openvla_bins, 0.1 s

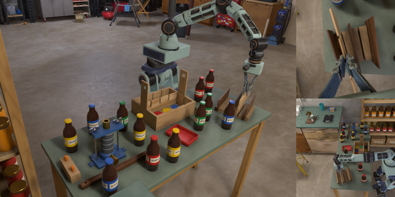R 572 -42 1424, -3 87 49, -83 -30 47, 5. Base. Camera 779, 5 -87 -49

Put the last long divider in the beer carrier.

125 113 119 128 128 128 0 128 128 128
